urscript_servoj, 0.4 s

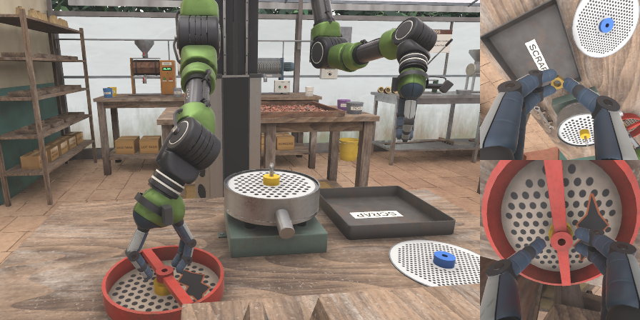R joints 33 23 38 -47 -50 -91, 465 -545 831, 0 0 -100, 7 100 0, 41, tips 0 -29 146, 12 29 147, -12 28 147. L joints -15 15 86 27 -71 136, 579 39 1032, -1 0 -100, 55 -84 0, 7, tips 0 12 145, 12 -13 146, -12 -12 146. Torso joints 843. Base. Camera 1016 -774 1189, -78 57 -26, 59 81 0
servoj([0.5777, 0.4019, 0.6623, -0.8281, -0.8683, -1.5849]) # right
rq_move(173) # right
set_thumb([0.000, -0.029, 0.146]) # right
set_index([0.012, 0.029, 0.147]) # right
set_middle([-0.012, 0.028, 0.147]) # right
servoj([-0.2610, 0.2543, 1.4991, 0.4709, -1.2348, 2.3743]) # left
rq_move(241) # left
set_thumb([0.000, 0.012, 0.145]) # left
set_index([0.012, -0.013, 0.146]) # left
set_middle([-0.012, -0.012, 0.146]) # left
set_torso([0.843])
set_base([0.000, 0.000, 0.0000])

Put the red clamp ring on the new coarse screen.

servoj([0.5775, 0.4419, 0.5623, -0.8670, -0.8307, -1.5260]) # right
rq_move(172) # right
set_thumb([0.000, -0.030, 0.146]) # right
set_index([0.012, 0.028, 0.147]) # right
servoj([-0.2608, 0.2535, 1.5005, 0.4711, -1.2355, 2.3744]) # left
rq_move(255) # left
set_thumb([0.000, 0.006, 0.143]) # left
set_index([0.012, -0.007, 0.144]) # left
set_middle([-0.012, -0.006, 0.144]) # left
set_base([0.000, 0.000, 0.0003])
